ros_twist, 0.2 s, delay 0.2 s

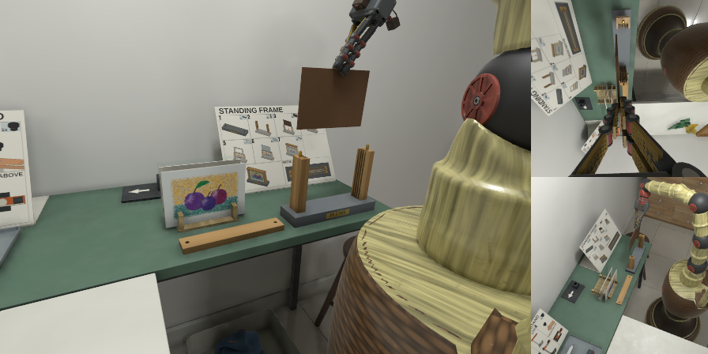R 429 -263 1184, 17 47 -87, -95 33 -1, 3. Base. Camera 16 414 1163, 66 -67 -35, -71 -71 3

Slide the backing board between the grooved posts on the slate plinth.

twist: {linear: {x: -0.001, y: 0.002, z: -0.043}, angular: {x: 0.00, y: 0.00, z: 0.00}}
gripper: {position: 0.000}
cmd_vel: {linear: {x: 0.000, y: 0.000}, angular: {z: 0.00}}
